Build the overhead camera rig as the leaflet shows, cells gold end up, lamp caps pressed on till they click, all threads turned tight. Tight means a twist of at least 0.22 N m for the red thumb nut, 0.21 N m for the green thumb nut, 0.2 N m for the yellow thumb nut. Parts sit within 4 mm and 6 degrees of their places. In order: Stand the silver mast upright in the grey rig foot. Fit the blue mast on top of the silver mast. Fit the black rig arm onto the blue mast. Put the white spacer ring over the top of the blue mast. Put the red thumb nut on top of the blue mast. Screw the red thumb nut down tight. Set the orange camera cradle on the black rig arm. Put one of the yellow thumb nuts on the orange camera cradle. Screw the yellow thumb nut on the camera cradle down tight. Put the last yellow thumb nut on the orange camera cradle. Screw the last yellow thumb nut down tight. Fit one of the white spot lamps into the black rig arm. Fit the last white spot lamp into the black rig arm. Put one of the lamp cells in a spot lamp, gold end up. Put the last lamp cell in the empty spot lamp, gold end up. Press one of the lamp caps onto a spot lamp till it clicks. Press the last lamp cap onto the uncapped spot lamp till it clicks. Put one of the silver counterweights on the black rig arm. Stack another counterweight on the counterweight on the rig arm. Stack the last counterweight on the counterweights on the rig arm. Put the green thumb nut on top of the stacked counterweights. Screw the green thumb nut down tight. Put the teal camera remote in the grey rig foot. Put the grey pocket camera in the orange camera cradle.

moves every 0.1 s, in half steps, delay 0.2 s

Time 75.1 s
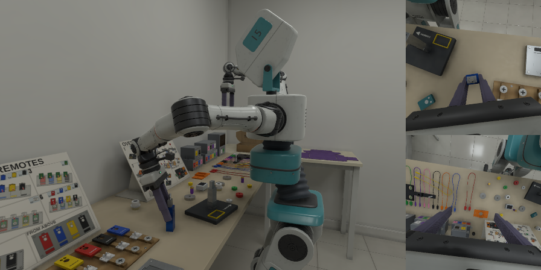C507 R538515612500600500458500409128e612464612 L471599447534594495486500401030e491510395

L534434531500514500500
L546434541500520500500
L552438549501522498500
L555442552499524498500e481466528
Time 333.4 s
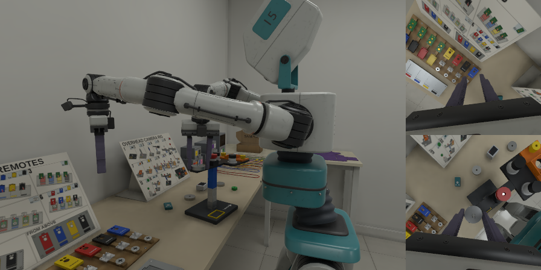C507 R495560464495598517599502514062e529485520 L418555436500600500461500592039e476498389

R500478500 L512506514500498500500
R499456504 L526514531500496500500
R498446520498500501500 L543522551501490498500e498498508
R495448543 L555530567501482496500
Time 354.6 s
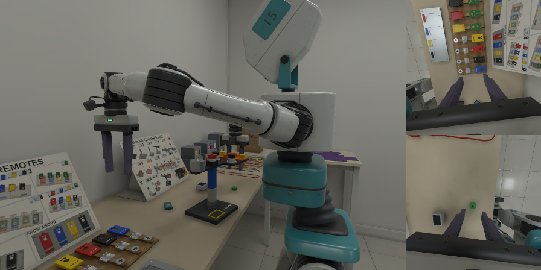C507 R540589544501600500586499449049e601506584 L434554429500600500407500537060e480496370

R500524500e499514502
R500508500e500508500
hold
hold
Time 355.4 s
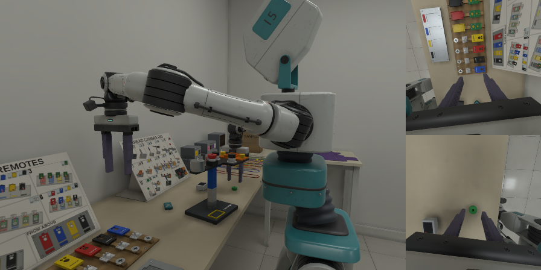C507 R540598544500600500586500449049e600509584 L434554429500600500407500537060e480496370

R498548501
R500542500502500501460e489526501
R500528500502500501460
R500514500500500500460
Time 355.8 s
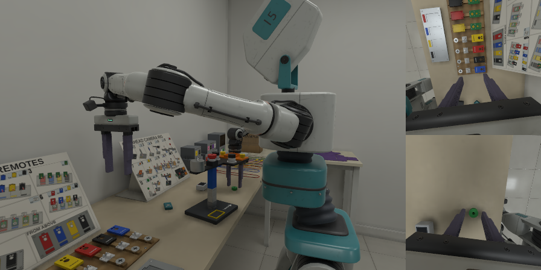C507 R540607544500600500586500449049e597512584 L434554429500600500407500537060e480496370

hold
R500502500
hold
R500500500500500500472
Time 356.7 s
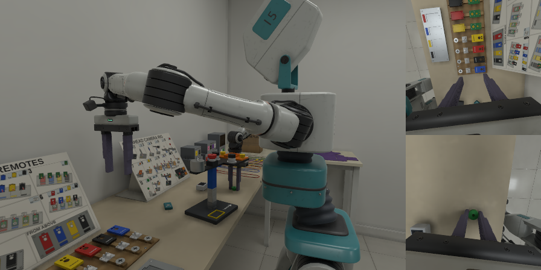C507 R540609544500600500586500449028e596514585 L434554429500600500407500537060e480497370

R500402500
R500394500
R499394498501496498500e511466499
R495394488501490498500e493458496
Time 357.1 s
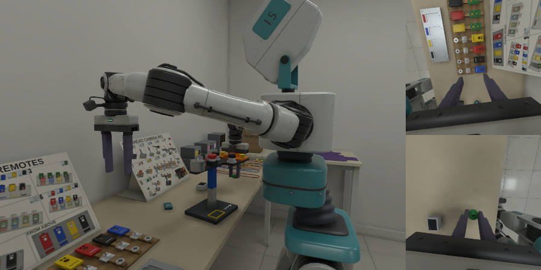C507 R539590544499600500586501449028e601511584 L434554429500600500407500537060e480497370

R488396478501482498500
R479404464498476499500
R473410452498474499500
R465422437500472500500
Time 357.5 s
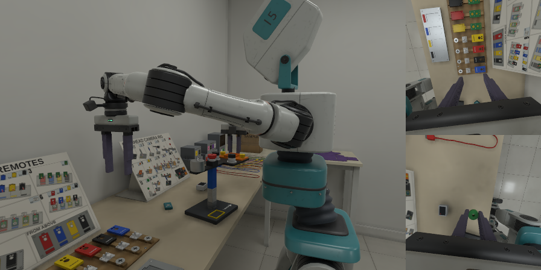C507 R538567541500600501591501458028e601503583 L434554429500600500407500537060e480497370

R460434425500472500500
R456446418500472500500e415444464
R451458414498472499500e413448455
R450468412498472499500
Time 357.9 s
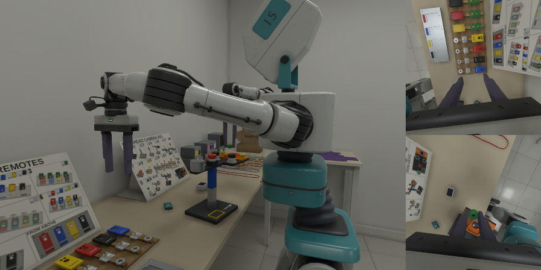C507 R530551526500600501598500478028e586491579 L434554429500600500407500537060e480496370

R448474409498472501500
R449480407498472501500
R449484405499472502500
R449486407499472502500
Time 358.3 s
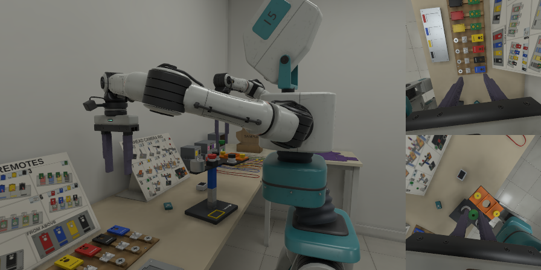C507 R518544506500600500600500500028e566481568 L434554429500600500407500537060e480496370

R449488407498472501500
R449490407498472501500
R447490407499472502500
R446496408499474502500
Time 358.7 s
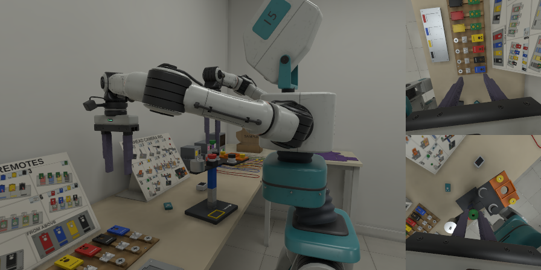C507 R507541486501600500598499521028e548478552 L434554429500600500407500537060e480496370

R451504414499478502500
R463518436499486502500
R476530461
R488528484
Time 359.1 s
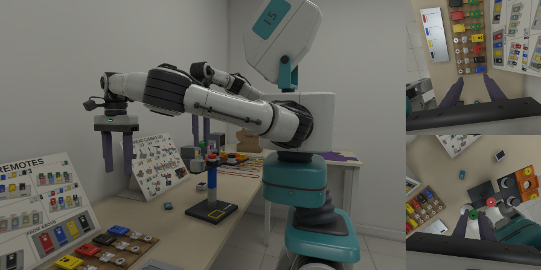C507 R496541465501600500592499540028e534479529 L434554429500600500407500537060e480496370

R495520496
hold
hold
hold
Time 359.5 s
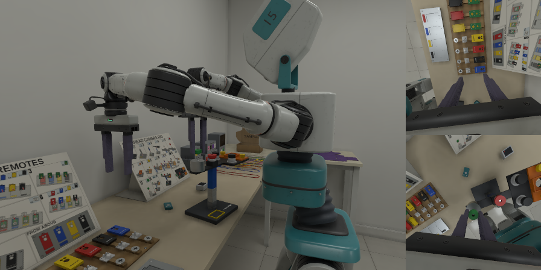C507 R494546462500600500592500540028e533481527 L434554429500600500407500537060e480496370

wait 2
R500502500
R499506502498500501500
R499510502
R499510502
R500512500
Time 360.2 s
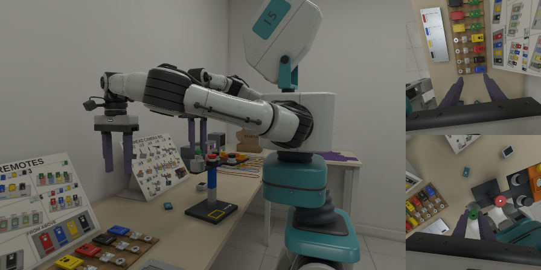C507 R494546463500600499592501540028e533482528 L434554429500600500407500537060e480496370

R500512500
R500512500
R501514502
R500500500500500500500
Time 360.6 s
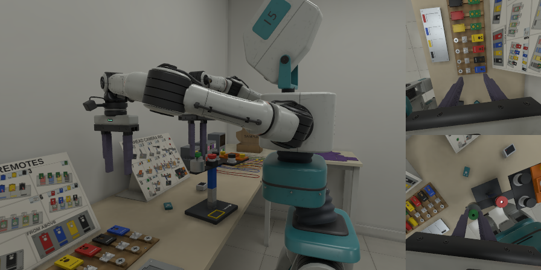C507 R494549463499600499592501540028e532483528 L434554429500600500407500537060e480496370

R498490499500500500500
hold
hold
hold
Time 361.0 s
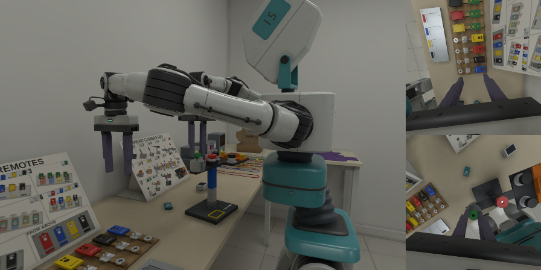C507 R494549463499600499592501540027e532483528 L434554429500600500407500537060e480496370

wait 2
R502502501
R502506501
R500508500
R500508500
hold
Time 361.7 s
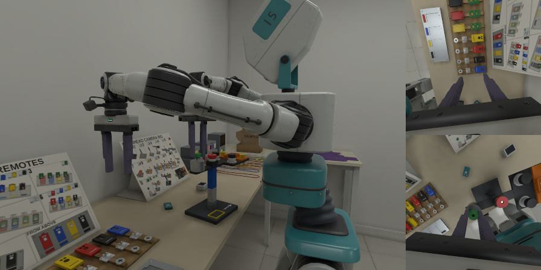C507 R494549463499600499592501540027e532483528 L434554429500600500407500537060e480496370

hold
hold
hold
R500496500500500500511
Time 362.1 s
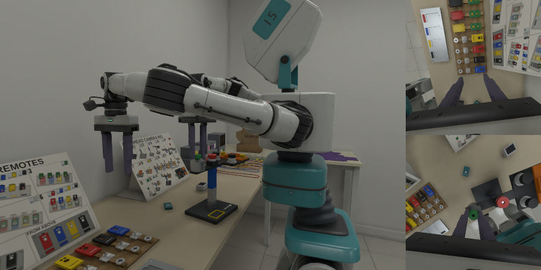C507 R494550463499600499592501540027e532483528 L434554429500600500407500537060e480496370

hold
hold
hold
R500500500500492500500
R500500500500454500500
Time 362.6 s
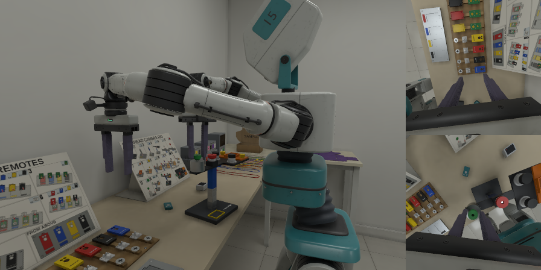C507 R494550463499600499592501540038e532483528 L434554429500600500407500537060e480496370

R500502500500414500500
R500500500502394501500
R500500500501390502500
R500500500499392502500
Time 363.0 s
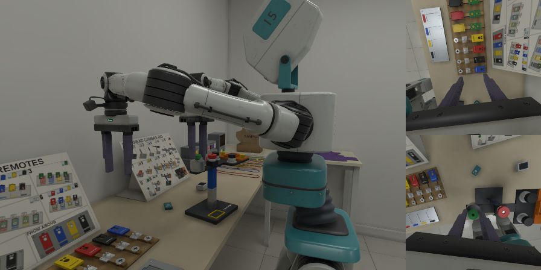C507 R494550463500600499566501575038e531485529 L434554429500600500407500537060e480496370

R500502500500392500500
R500500500500390500500
R500500500499390502500
R500500500501392502500
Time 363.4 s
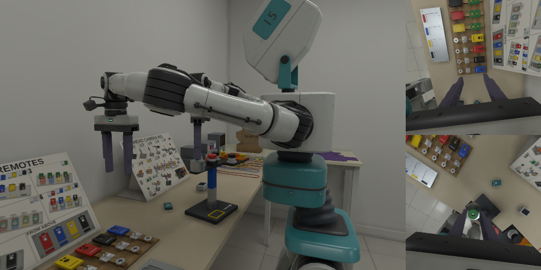C507 R494550463500600499488501599038e529490529 L434554429500600500407500537060e480496370

R500500500501392502500
R500500500502392501500
R500500500500392500500
R500500500500390500500
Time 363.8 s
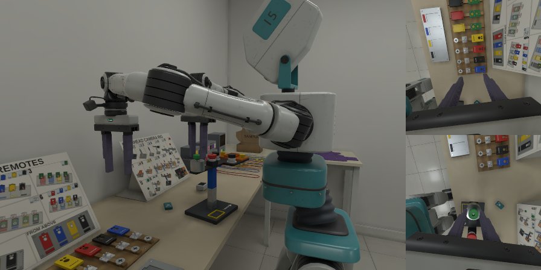C507 R494550463499600499419500558038e528494530 L434554429500600500407500537060e480496370

R500500500502390501500
R500500500502392501500e499504498
R500502500500392500500e503492503
R500500500500392500500
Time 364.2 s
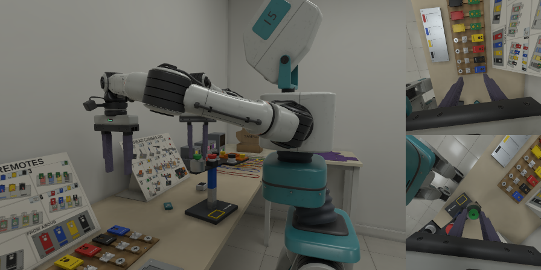C507 R494550463500600499405499469038e527498529 L434554429500600500407500537060e480497370

R500500500499390502500
R500500500499390502500
R499500502502392501500e502488499
R500500500502392501500
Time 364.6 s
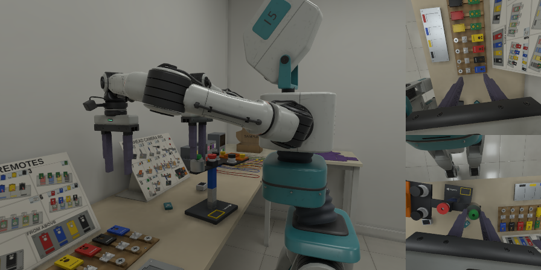C507 R494550463499600499450498414038e527498529 L434554429500600500407500537060e480496370

R501500498502392501462
R500500500500390500500e498508499
R499500502500406500500
R500500500499482502500
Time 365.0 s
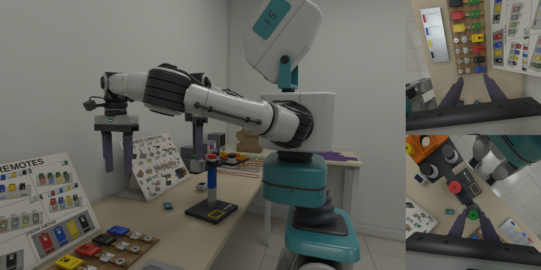C507 R494550463500600499530499404038e527498529 L434554429500600500407500537060e480496370

R499500502500562500500
R499500502500598500500
R500500500501604498500
R500500500501604498500
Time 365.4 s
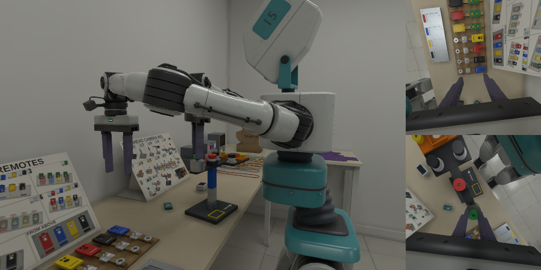C507 R494550463500600499525499403027e527498529 L434554429500600500407500537060e480496370

R500500500499606498500
R500500500498606499500
R502500501498606499500
R502500501498604499500
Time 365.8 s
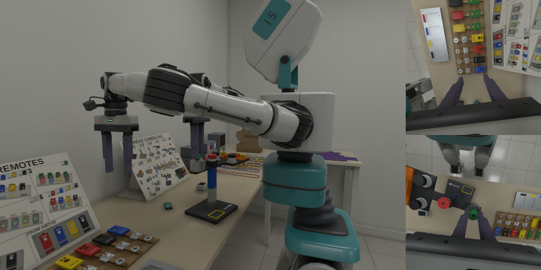C507 R494550463499600499448499415027e528495529 L434554429500600500407500537060e480496370

R500500500499604498500e507478498
R500502500499606498500
R500502500498606499500
R502500501498604499500
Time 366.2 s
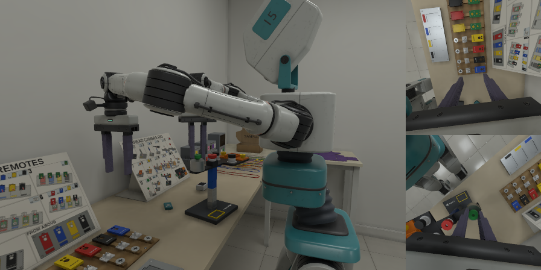C507 R494550463500600499402500478027e529491529 L434554429500600500407500537060e480496370

R502500501498604499500
R500502500500606500500
R500502500499606498500
R502502501499606498500
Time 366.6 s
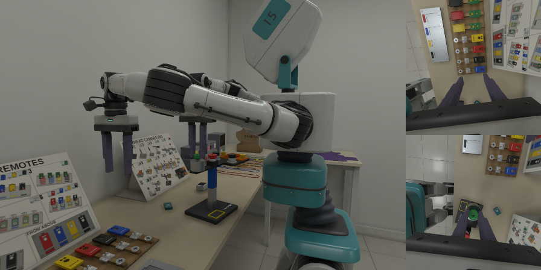C507 R494550463499600499416500555027e531487529 L434554429500600500407500537060e480497370

R502500501498604499500
R502500501500604500500e512470493
R500500500499606498500
R500500500499606498500
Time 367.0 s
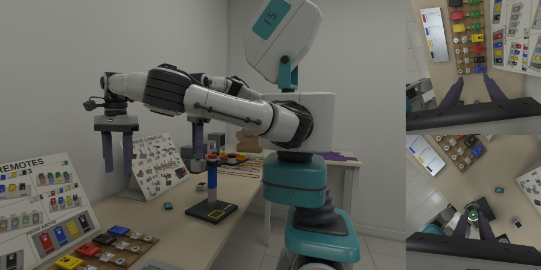C507 R494550463499600499491501600027e533480527 L434554429500600500407500537060e480496370

R502500501498604499500
R502500501498604499500
R500500500498606499500
R501502498498606499500
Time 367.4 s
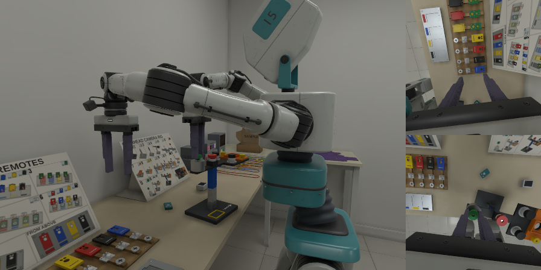C507 R494550463499600500558501582027e535476526 L434554429500600500407500537060e480496370

R501500498498604499511e518468482
R500500500498604499500
R498500499498598499500
R498500499500560500500
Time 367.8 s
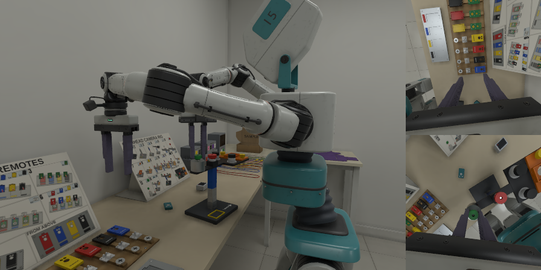C507 R494550463500600500599500515027e539470522 L434554429500600500407500537060e480496370

R500500500500520500500
R500500500
hold
R500500500500500500500
